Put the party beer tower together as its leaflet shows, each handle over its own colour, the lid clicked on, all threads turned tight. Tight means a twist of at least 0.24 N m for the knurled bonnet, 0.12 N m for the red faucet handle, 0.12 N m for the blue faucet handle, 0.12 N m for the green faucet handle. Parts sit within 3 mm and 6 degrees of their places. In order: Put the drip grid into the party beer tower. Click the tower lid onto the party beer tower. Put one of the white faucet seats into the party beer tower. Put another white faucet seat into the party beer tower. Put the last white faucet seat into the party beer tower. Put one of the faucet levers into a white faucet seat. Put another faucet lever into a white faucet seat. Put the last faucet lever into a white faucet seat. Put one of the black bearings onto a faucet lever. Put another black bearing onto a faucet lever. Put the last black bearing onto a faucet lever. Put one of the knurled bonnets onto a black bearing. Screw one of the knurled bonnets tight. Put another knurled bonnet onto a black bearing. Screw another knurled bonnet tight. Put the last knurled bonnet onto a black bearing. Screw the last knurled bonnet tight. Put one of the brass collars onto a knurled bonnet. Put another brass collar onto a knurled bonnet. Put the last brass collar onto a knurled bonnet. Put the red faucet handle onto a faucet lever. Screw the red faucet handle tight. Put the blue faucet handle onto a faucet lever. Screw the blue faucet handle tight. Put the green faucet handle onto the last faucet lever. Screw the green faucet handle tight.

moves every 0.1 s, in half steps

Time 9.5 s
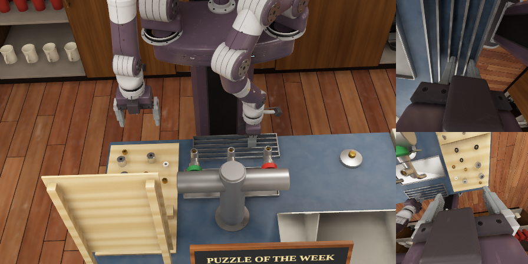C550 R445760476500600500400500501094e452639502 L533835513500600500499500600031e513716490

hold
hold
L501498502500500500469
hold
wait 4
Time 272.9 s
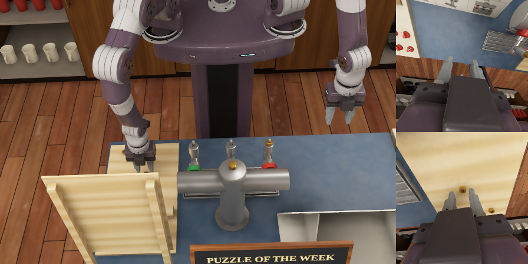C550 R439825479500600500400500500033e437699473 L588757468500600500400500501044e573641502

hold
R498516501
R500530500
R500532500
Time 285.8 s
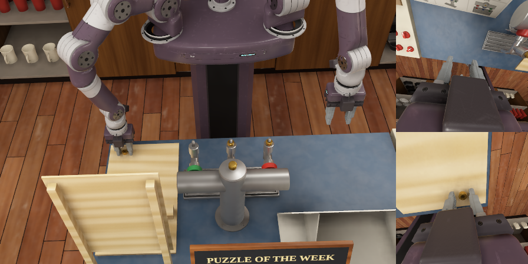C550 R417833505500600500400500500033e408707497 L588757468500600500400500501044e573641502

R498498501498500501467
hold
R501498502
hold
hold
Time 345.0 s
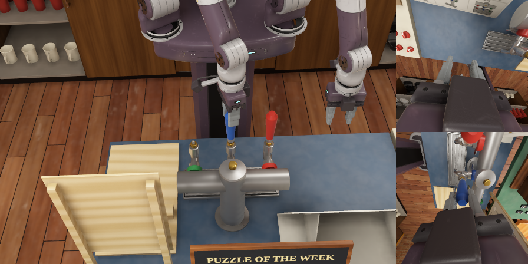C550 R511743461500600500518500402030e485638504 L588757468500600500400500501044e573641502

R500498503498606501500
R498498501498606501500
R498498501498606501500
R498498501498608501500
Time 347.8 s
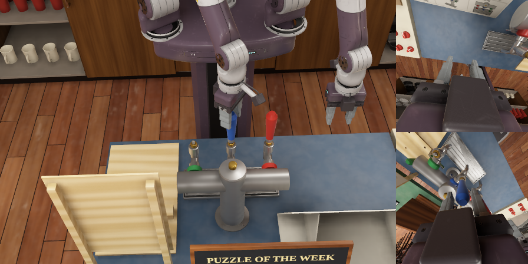C550 R511743460500600500546500589042e485638504 L588757468500600500400500501044e573641502

R498498501500382500500
R498498501502384499500
R498498501502384499500
R497500502502384499500
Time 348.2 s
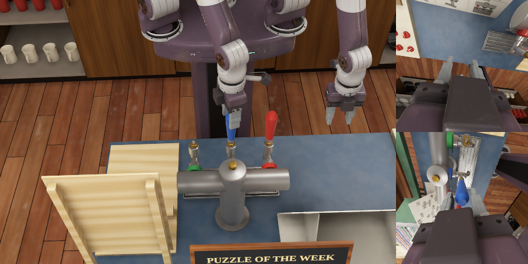C550 R512743460500600500460500592042e486638504 L588757468500600500400500501044e573641502

R497498502502384499500
R498498504500384500500
R500498503500384500500
R498498501502384499500
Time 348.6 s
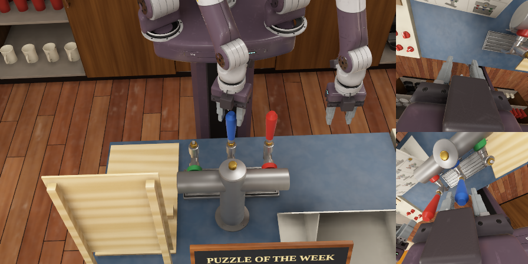C550 R512743460500600500404500527042e486638504 L588757468500600500400500501044e573641502

R498498501502384499500
R498500501500384500500
R497500502500382500500
R498498504500384500500
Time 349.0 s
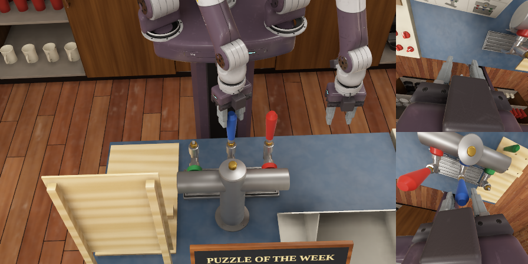C550 R512743460500600500418500442042e486638504 L588757468500600500400500501044e573641502

R498498504500384500500
R498498501501384502500
R498498501503384500500
R498498501502384499500
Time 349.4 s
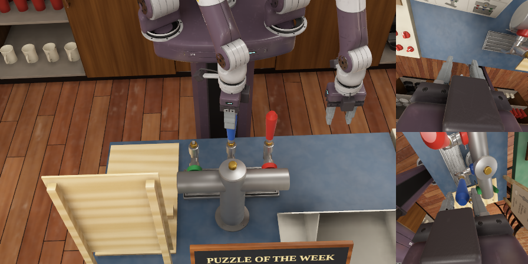C550 R512743460500600500492500400042e486638504 L588757468500600500400500501044e573641502

R497498502499382498500
R498498504500384500500
R498498504500384500500
R498500501502384499500
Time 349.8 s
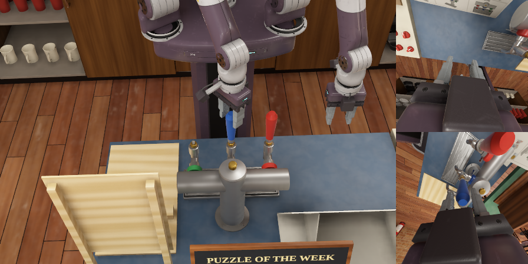C550 R512743460500600500572500431042e486638504 L588757468500600500400500501044e573641502

R498500501502384499500
R498498501500384500500
R497498502500390500500
R498498504500432500500
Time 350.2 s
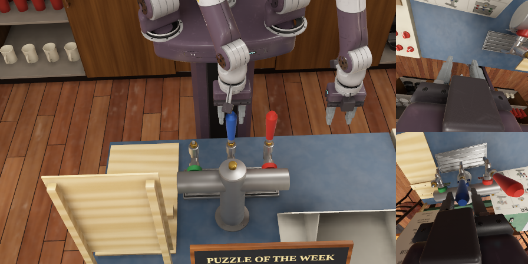C550 R512743460500600500599500510042e486638504 L588757468500600500400500501044e573641502

R500498503499474498460
R498498501499496498460
R497498502500500500469
hold
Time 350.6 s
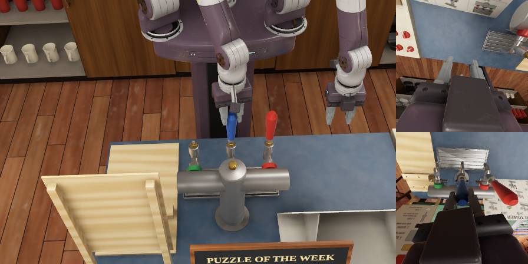C550 R512743460500600500598500522030e486638504 L588757468500600500400500501044e573641502

hold
hold
R497498502500550500500
R497498502500600500500
R498498501500616500500
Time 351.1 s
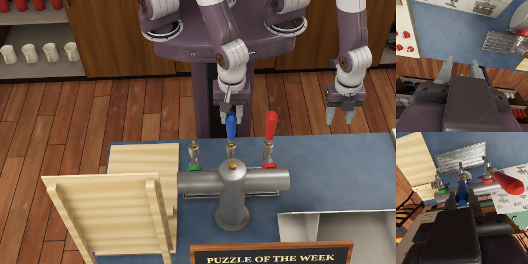C550 R512743460500600500599500485030e486638504 L588757468500600500400500501044e573641502

R498498501498616501500
R498498501498616501500
R497498502498616501500
R497498502500616500500
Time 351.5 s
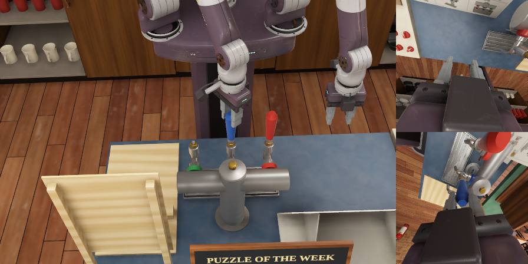C550 R512743460500600500551500414030e486638504 L588757468500600500400500501044e573641502

R498498501500616500500
R498498501500618500500
R498498501498616501500
R497498502498616501500
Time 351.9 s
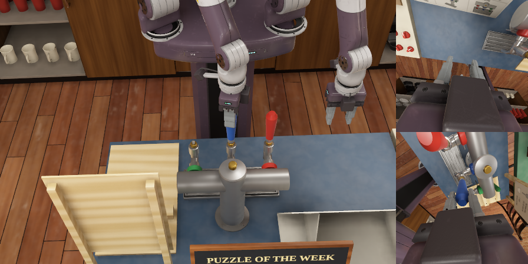C550 R512743460500600500466500406030e486638504 L588757468500600500400500501044e573641502

R497498502498616501500
R496498501498616501500
R496498501498618501500
R496498501498616501500
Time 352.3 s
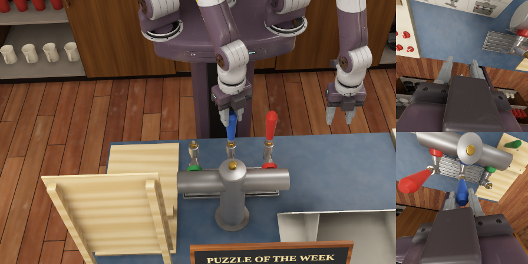C550 R512743460501600501406501467030e486638503 L588757468500600500400500501044e573641502

R496498501497616502500
R497498502497616502500
R495500504500616503500
R495500504501616502500
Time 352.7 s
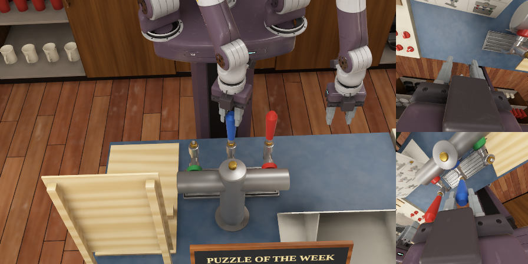C550 R512743460500600499414501552030e486638504 L588757468500600500400500501044e573641502

R496500505500616500500
R498498504498618501500
R498498504501618502500
R497498502500616500500
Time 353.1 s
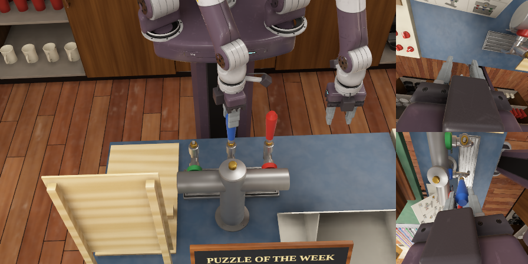C550 R512743460500600500486500599030e486638504 L588757468500600500400500501044e573641502

R498498504500616500500
R500498503498618501500
R498498501498610501500
R498498501500568500500
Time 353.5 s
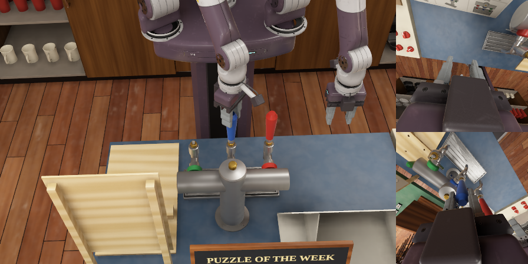C550 R512743460500600500566500575030e486638504 L588757468500600500400500501044e573641502

R498498501498524501512
hold
R497498502
R497500502500500500500
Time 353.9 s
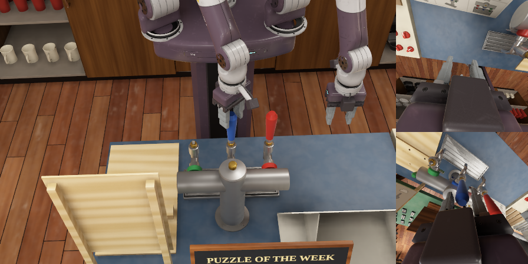C550 R512743460500600500574500567042e486638504 L588757468500600500400500501044e573641502

R497500502500492500500
R498498501500450500500
R498498501502408499500
R497498502502388499500
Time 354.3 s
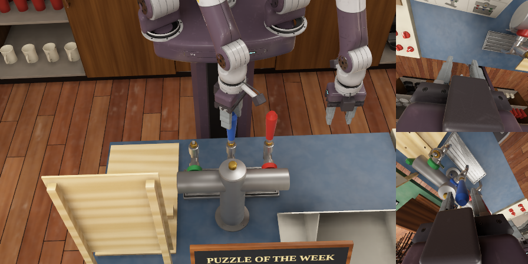C550 R512743460500600500546500589042e486639503 L588757468500600500400500501044e573641502

R497498502500384497500
R500498503502382499500
R500498503500384500500
R498498501500384500500
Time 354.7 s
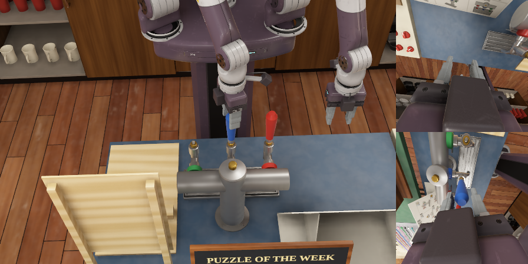C550 R512743460500600500460500592042e486638504 L588757468500600500400500501044e573641502

R497498502502384499500
R497500502502384499500
R497500502502384499500
R497498502500384500500
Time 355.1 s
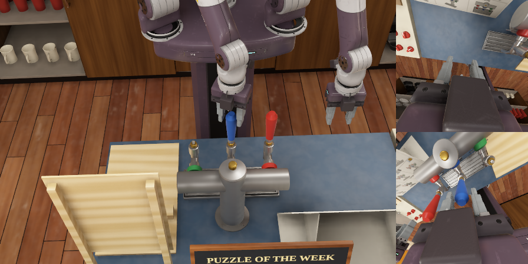C550 R512744460500600500404500527042e486638504 L588757468500600500400500501044e573641502

R498498501500384500500
R500498503500384500500
R500498503501382502500
R497498502501382502500
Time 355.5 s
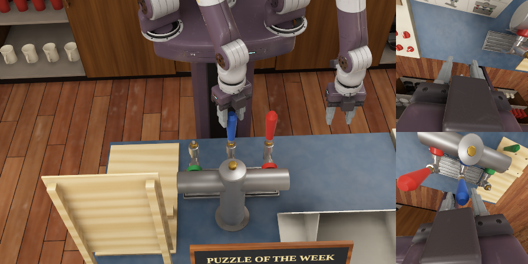C550 R512743460500600500418500443042e486638504 L588757468500600500400500501044e573641502

R497500502502384499500
R498498501502384499500
R497498502500384500500
R497498502500384500500
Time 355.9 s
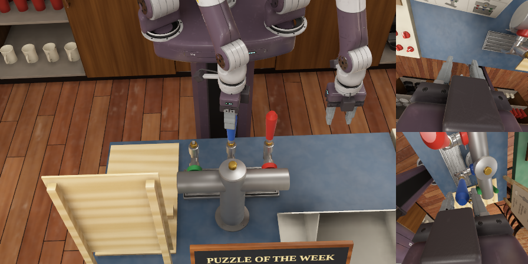C550 R512743460500600500492500400042e486638504 L588757468500600500400500501044e573641502

R498498501500384500500
R498498501502384499500
R500500503502384499500
R497500502500384500500
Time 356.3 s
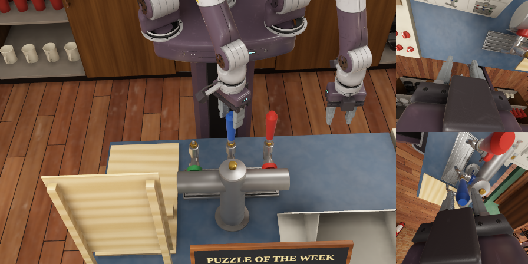C550 R512743460500600500572500431042e486638503 L588757468500600500400500501044e573641502

R497498502500384500500
R498498501502384499500
R498498501502392499500
R498498501499432498500
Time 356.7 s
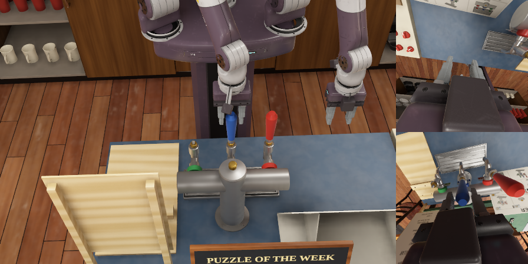C550 R512743460500600500600500510042e486638503 L588757468500600500400500501044e573641502

R498498504499474498460
R498498504500496500460
R497498502500500500469
hold
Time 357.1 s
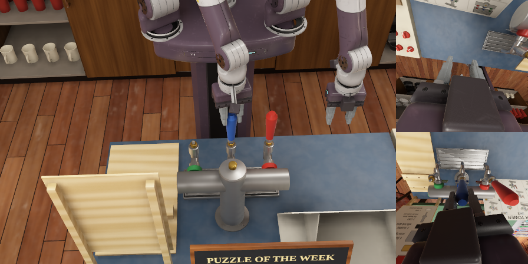C550 R512743460500600500598500521030e486638504 L588757468500600500400500501044e573641502

hold
hold
R498498501500550500500
R498498501498600501500
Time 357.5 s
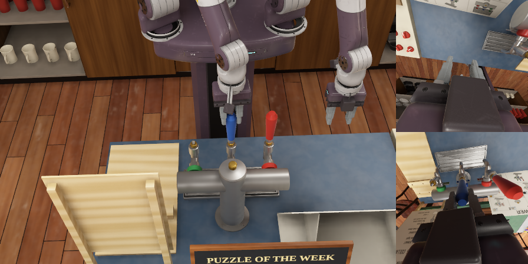C550 R512743460500600500600500496030e486638503 L588757468500600500400500501044e573641502

R500498503498614501500
R498498504498616501500
R497498502498616501500
R497498502500616500500
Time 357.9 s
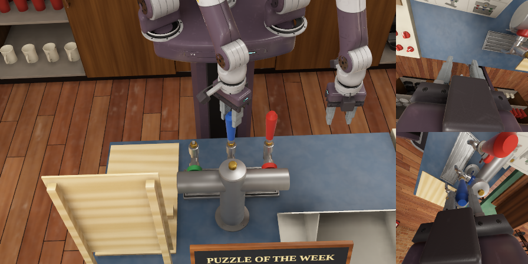C550 R512743460500600500560500420030e486638504 L588757468500600500400500501044e573641502

R498498501500616500500
R498498501498616501500
R498498501498616501500
R498498501498616501500
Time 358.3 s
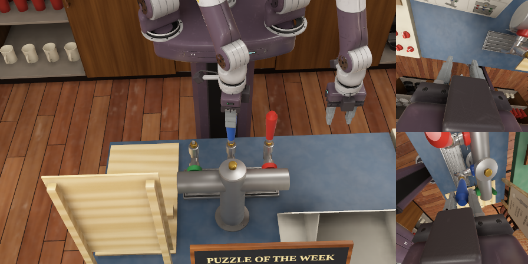C550 R512744460500600500476500403030e486638503 L588757468500600500400500501044e573641502

R498498501498618501500
R498498501497618500500
R496498501497616500500
R496498501498616501500
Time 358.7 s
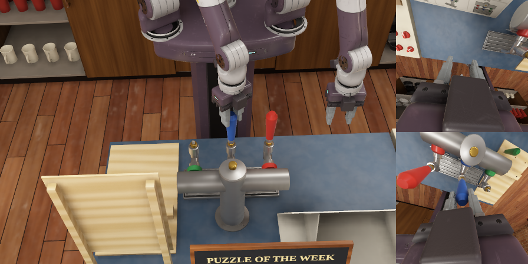C550 R512744460501600500410501457030e486638503 L588757468500600500400500501044e573641502

R496498501498616501500
R497498502498616501500
R497500502498618501500
R497500502500616503500
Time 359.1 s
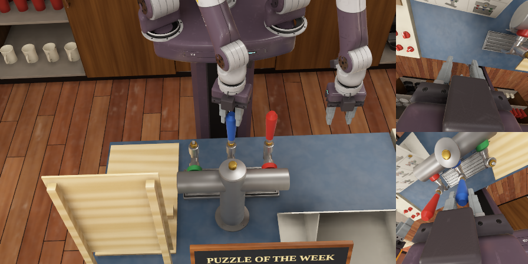C550 R512744460501600500410501543030e486638503 L588757468500600500400500501044e573641502

R495498504500616503500
R495498504498618501500
R495498504500616500500
R497498502500616500500
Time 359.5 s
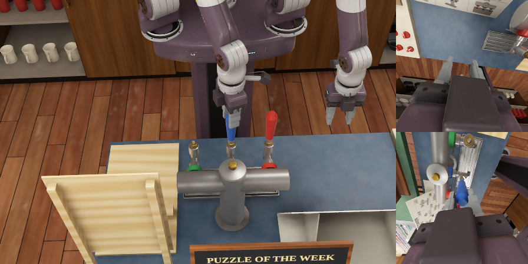C550 R512744460501600500476501597030e486638504 L588757468500600500400500501044e573641502

R498498504500618500500
R498498504498618501500
R498498504498616501500
R498498501500608500500
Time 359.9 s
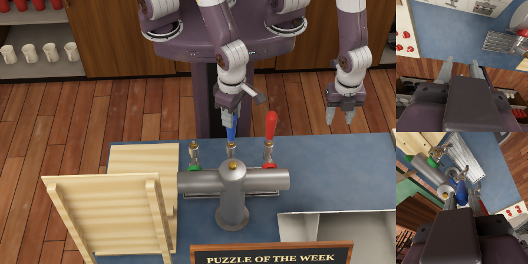C550 R512744460500600500559500580030e486638504 L588757468500600500400500501044e573641502

R498498501500570500500
R498498501500526500512
hold
hold
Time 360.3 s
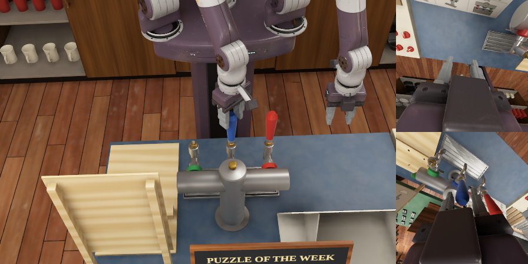C550 R512744460500600500575500566042e486639503 L588757468500600500400500501044e573641502

hold
R497500502500492500500
R497500502500450500500
R497498502500408500500
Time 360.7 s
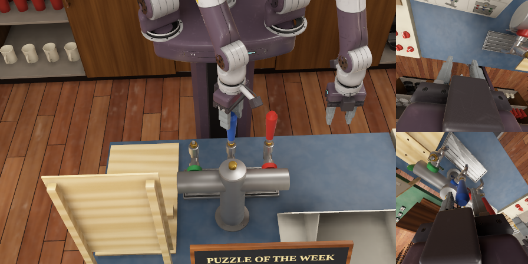C550 R512744460500600500556500583042e486639503 L588757468500600500400500501044e573641502

R498498501500388500500
R498498501500384500500
R500498503502382499500
R498498504502382499500
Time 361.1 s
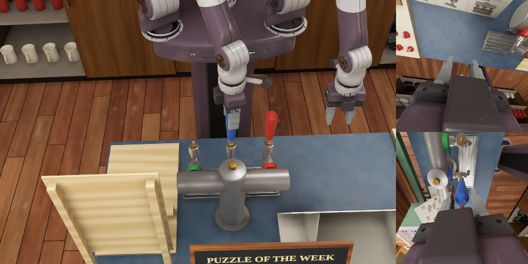C550 R512744460500600500471500596042e486639503 L588757468500600500400500501044e573641502

R497498502502384499500
R497498502500384500500
R498498501500384500500
R498500501502384499500
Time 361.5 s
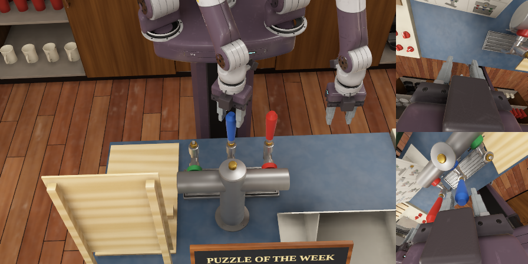C550 R512744460500600500408500538042e486638504 L588757468500600500400500501044e573641502

R498500501502384499500
R497498502500384500500
R498498504500384500500
R498498504501384502500
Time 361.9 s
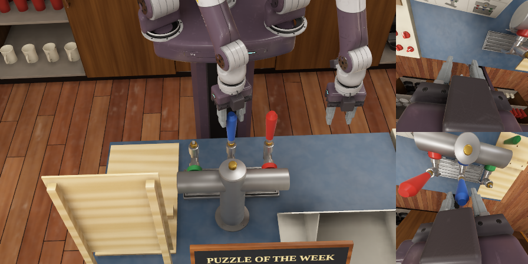C550 R512744460500600500412500453042e486638504 L588757468500600500400500501044e573641502

R498498501501384502500
R498498501502384499500
R498500501502384499500
R497500502500384500500
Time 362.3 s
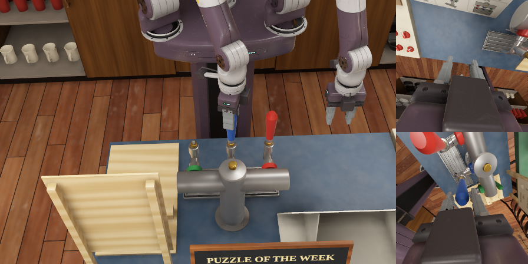C550 R512744460500600500480500402042e486639503 L588757468500600500400500501044e573641502

R497498502500384500500
R498498504502384499500
R498498501502384499500
R498498501500384500500
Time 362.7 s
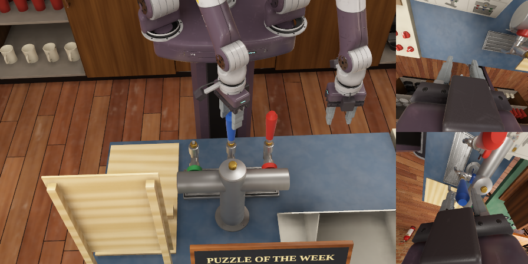C550 R512744460500600500563500422042e486639503 L588757468500600500400500501044e573641502

R498498501500384500500
R497498502500384500500
R497498502502382499500
R498498504502392499500
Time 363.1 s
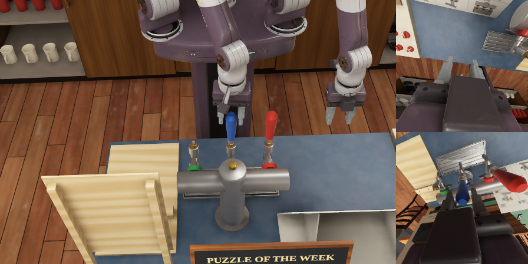C550 R512744460500600500600500499042e486638503 L588757468500600500400500501044e573641502

R498500501499432498500
R498500501499474498460
R497498502500496500460
R497498502500500500460
